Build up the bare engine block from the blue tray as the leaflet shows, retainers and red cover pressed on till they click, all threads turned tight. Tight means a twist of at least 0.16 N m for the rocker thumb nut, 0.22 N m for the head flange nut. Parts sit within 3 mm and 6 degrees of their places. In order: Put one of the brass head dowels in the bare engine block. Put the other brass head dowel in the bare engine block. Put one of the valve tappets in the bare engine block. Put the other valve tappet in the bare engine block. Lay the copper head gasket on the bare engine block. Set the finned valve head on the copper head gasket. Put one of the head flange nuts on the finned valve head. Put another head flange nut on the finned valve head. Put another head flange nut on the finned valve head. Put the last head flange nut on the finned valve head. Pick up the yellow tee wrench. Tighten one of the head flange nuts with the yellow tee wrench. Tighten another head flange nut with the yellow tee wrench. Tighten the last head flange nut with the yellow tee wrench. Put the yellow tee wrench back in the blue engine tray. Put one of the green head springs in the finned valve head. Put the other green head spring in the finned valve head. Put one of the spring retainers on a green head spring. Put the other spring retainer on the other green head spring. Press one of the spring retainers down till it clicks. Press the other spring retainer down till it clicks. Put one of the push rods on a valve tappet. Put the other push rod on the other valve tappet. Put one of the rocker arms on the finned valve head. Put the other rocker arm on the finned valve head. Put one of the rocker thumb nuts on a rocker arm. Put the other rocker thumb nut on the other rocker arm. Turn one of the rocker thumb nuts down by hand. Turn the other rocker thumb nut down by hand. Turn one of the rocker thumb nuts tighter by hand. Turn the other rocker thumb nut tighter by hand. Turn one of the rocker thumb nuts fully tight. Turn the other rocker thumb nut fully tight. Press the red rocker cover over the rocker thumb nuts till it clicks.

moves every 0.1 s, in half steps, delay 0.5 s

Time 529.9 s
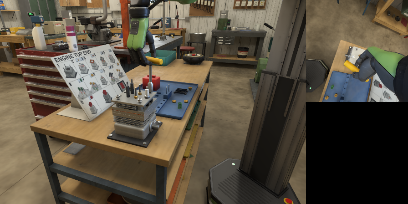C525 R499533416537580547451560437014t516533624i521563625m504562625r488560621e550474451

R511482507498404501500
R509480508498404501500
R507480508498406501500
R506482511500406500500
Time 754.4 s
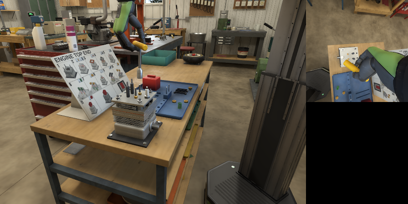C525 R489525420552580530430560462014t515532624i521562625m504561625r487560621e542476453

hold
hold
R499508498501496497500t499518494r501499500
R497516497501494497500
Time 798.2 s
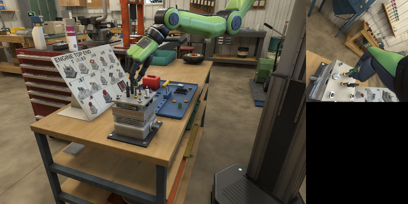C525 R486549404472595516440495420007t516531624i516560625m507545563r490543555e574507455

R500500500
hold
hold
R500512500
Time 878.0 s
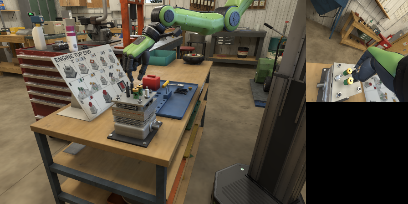C525 R486546409489599505421494440007t515531624i515563626m506544574r490540566e573505458

hold
hold
R501490510500502500500
R501484523502504499500
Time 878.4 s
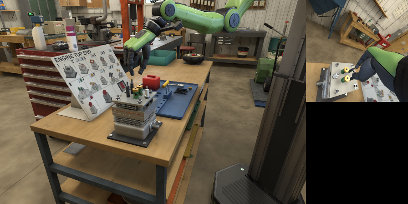C525 R486544410490599505420494440007t515531624i515563626m506544574r490540566e573505458

R504502547503506501500
R511530568505510503500
R517550581504512501500
R519554584505512503500
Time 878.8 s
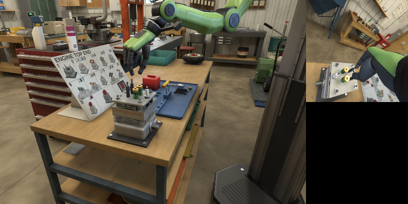C525 R486543410490599505420494440007t515531624i515563626m506544574r490540566e573505459

R521556586505512503500
R525554586507510502500
R528550588508510504500
R530548589508508504500
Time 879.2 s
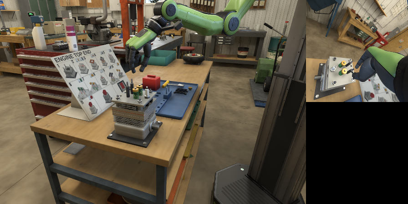C525 R488546422489599508417495445007t515531624i515563626m506544574r490540566e577511467

R535544590508508504500
R539540588508506506500
R545536588508504506500
R549532589510504505500
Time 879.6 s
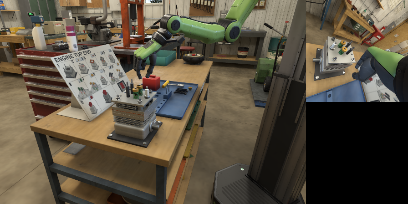C525 R493557440488598513412496452007t515531624i515563626m506544574r490540566e586519480

R553526586509502503500
R556526583510500505500
R556530577508496504500
R552534565508494504500
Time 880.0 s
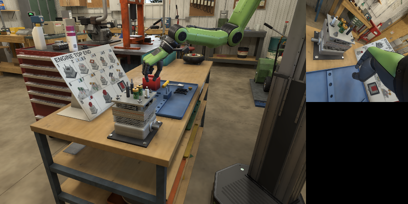C525 R499566457485597518410495456007t515531624i515563626m506544574r490540566e593522491

R537538543505494503500
R517540520503496501500
R506528504502498499500
hold
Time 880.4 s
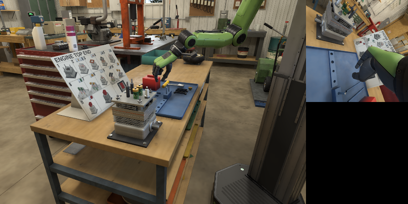C525 R510572475482595525410494457007t515531624i515563626m506544574r490540566e606523507

hold
R500500500500500500500
hold
hold
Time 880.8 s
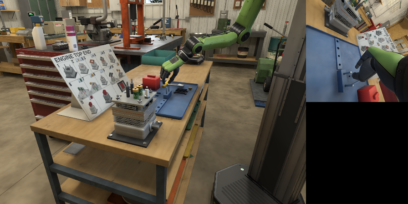C525 R518580485479594527412494453007t515531624i515563626m506544574r490540566e614522516

hold
R497510499
R498520501
R498522501500498500500
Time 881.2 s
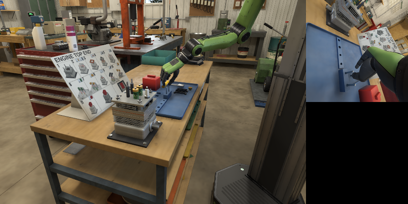C525 R518581485479594528412494453007t515531624i515563626m506544574r490540566e614522516

R498520501
R500512500
hold
hold
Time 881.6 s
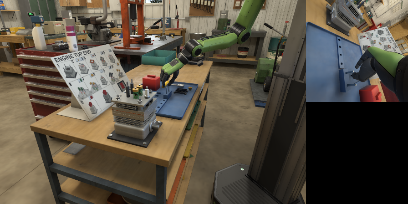C525 R518582485479594528412495453007t515531624i515563626m506544574r490540566e613522515

hold
Rt500503500i500495500
Rt500504500i501494500
Rt500504500i501494500
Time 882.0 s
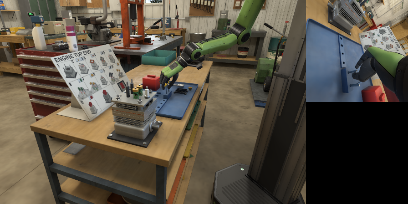C525 R518586485479594527413495452007t515531624i515563626m506544574r490540566e613522514

Rt500504501
hold
Rt500502499i500497499
Rt500502500i500499500
Rt500502500
Rt500502500
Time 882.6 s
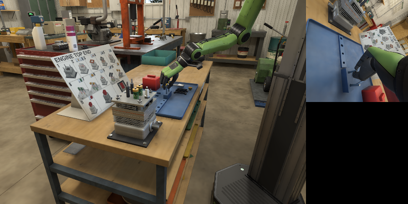C525 R518586485479594527413495452001t515534624i516557626m506544574r490540566e613522514

Rt500502499
Rt500502499i500499499
hold
hold
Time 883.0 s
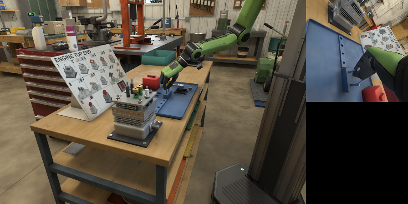C525 R518586485479594527413495452000t515536625i516556626m506544574r490540566e613522514

hold
R500492500
R500482500500502500500
R500468500t500502500
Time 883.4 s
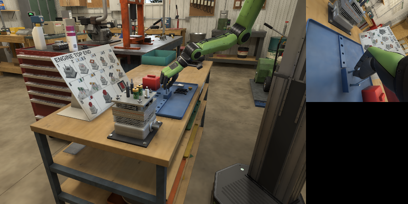C525 R518586485479594527413495452000t515537624i516556626m506544574r490540566e613522514

R500456500500504500500i500498500
R499452498500504500500
R499458498500504500500t500502499
R500474500
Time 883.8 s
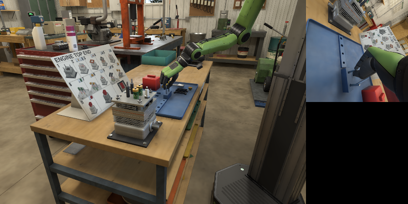C525 R518585485479594528412495452000t515538624i516556625m506544574r490540566e613522515

Ri500497499
hold
hold
hold
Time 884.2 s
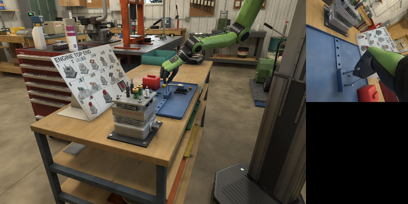C525 R518577485480594528411494454000t515538625i516557626m506544574r490540566e613521517

R494472496500504500500
R485446492500508500500
R468432479498508501500
R450436463498506501500i500498499
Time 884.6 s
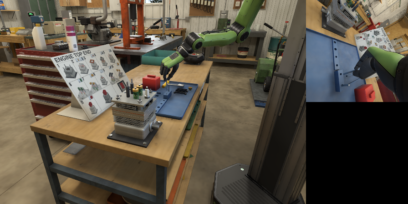C525 R518574485480594528411495455000t515538624i516556626m506544574r490540566e613521518

R432454444498500501500
R424476432498494501500
R423484424498490501500t500503500
R428482418498488501500
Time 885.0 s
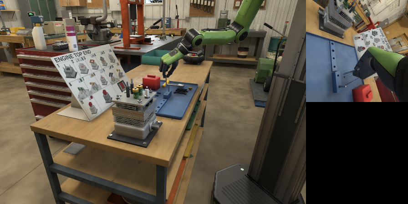C525 R516568485481594529410494458000t515538624i516556626m506544574r490540566e611521518

R437478415496486501500t500503499
R443474413496486501500
R446468410497484503500
R450464409499482503500i500497499
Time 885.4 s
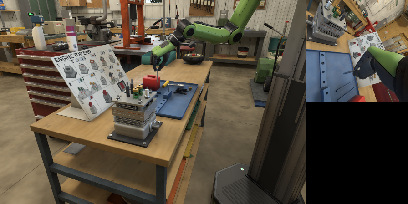C525 R503559474480594527409493458000t515538624i516556625m506544574r490540566e599522506

R456460407499482503500
R460456408499482503500
R466452408499482504500
R471450409497482505500
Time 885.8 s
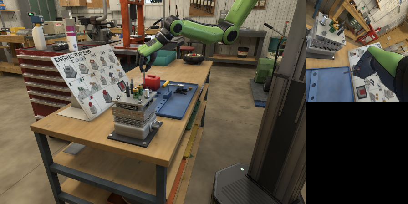C525 R489554456478595523414492450000t515538624i516556626m506544574r490540566e585519488

R475454409499482504500
R478462411500480506500
R483494428500484506500i501497499
R489530447499488504500
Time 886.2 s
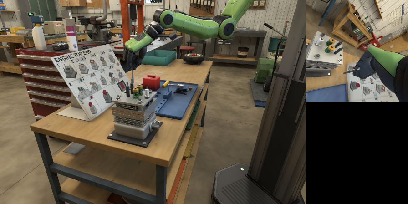C525 R478545434473594519422490438000t515538624i516556625m506544574r490540566e573509470

R499550471
R503550489i500497499
R504534499
R502512499500500500500
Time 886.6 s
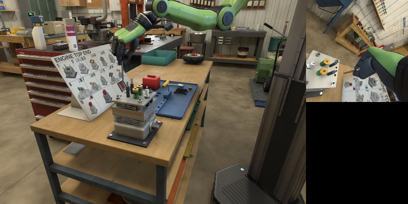C525 R472536415467593515432487427000t515538624i516556625m506544574r490540566e567500459

hold
Rt501503500
Ri500497500
hold
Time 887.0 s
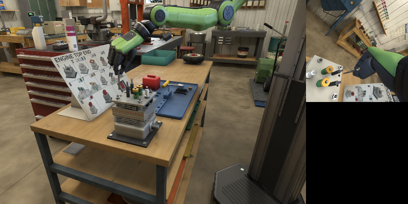C525 R471545410466593514435487425000t515538624i516556625m506544574r490540566e566498457

R500500500
Rt500503499
hold
hold
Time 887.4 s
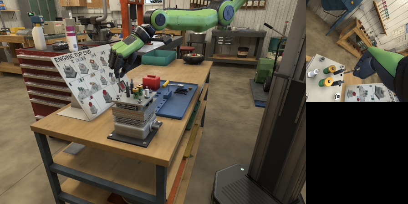C525 R472546410466593514435487425000t515538625i516556625m506544574r490540566e566498457

R498502501503498497500t500503498i500497498
R498504501508496493500
R497506499506496494500
R500510500503498497500
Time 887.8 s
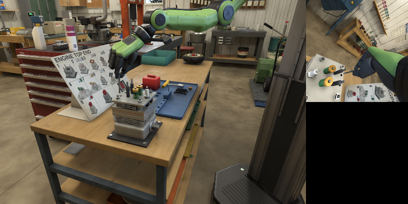C525 R472546410466593513435487425000t515538625i516556626m506544574r490540566e566498457

R502508499
Rt501506498i501494498m500500498r500501498
Rt501508498i502492498m500500497r500500497
Rm500500497r500500497
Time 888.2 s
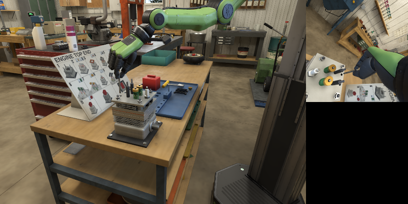C525 R471547410467593516436490424000t515538624i516556625m506544574r490540566e565496456

Ri501493497m500500497r500500497
Rm500500497r500500497
Rt500506498i500494498m500500497r500500497
Rt501507498i501493498m500500497r500500497
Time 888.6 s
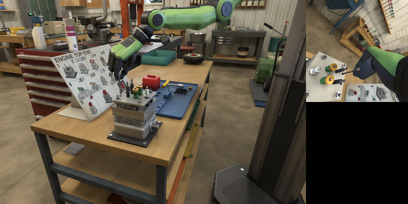C525 R471548410469593517436492423000t515538624i516555625m506544573r490540565e564495456

Rm500500497r500501497
R500500500499500503500m500500497
R501502502498500507500m500500497r500501498
R503502501497500509500
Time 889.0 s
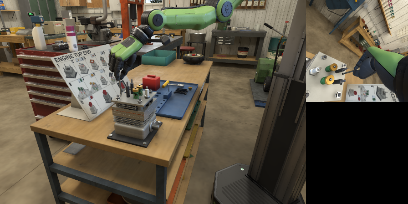C525 R471548410469593517436492423000t515539624i516555625m507544569r490540561e564495456

R503500501497500509500
R503500501497500505500t501506498i501494498m500501500r500501500
R500500500499500503500
R500500500
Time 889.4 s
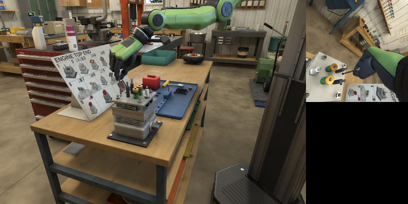C525 R471548410468593516437492423000t515539624i516555625m507544566r490541558e564496456

hold
hold
R501506502
R501510502
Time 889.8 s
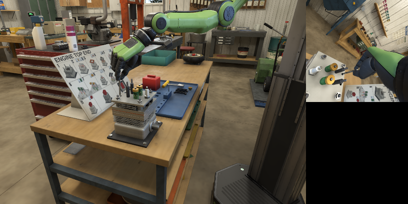C525 R472548410463592514437486423000t515539624i517555625m507544564r490542557e567499457

R500512500
R500510500
R500506500
hold
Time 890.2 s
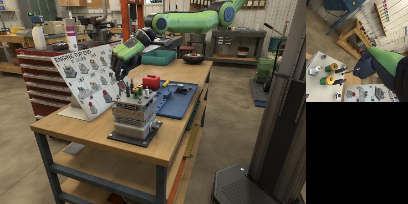C525 R472549410462592514437486423000t515539624i517555625m507545564r490543557e567499457

R500500500
hold
hold
hold
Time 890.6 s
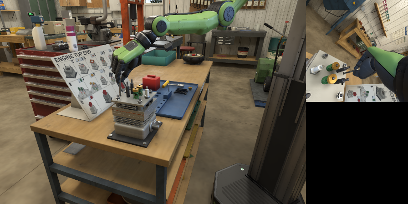C525 R472551410462592514437486423000t515539624i517555625m507545564r490543557e567499457

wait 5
R500516500
R502530499
R502522499i501493498
R500506500
hold
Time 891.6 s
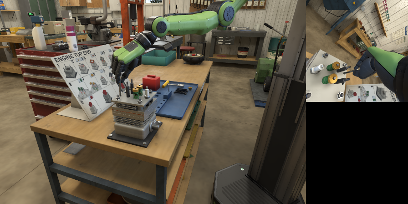C525 R472551410462592514437486423000t515539624i517555625m507545564r490543557e567499457

R500500500i500494498
Rt501505498i500495498
Rt501504499i500496499m500499501r500500501
Rt501503499i500497499
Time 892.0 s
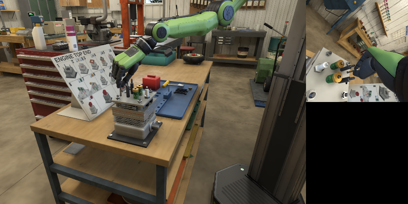C525 R472555410462592514437486423000t515539624i517555625m507545564r490543557e566498457

Rt500501500i500499500m500500501
Rt500499500i500501500m500501499r500500499
Rt500498500i500502500
Rt500497500i500503500
